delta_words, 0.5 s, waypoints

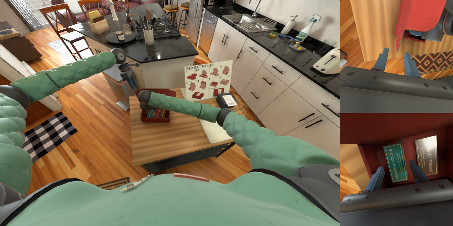R -149 712 529, 0 97 26, 100 0 -2, 62. L -257 560 632, 25 95 -19, -3 -19 -98, 38. Base. Head -3 54. Camera 777, 0 82 57, 100 0 0

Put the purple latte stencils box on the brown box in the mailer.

R right 120 up 36 near 26 ccw 21 open 3 L right 1 ccw 1 B500500500 E501499
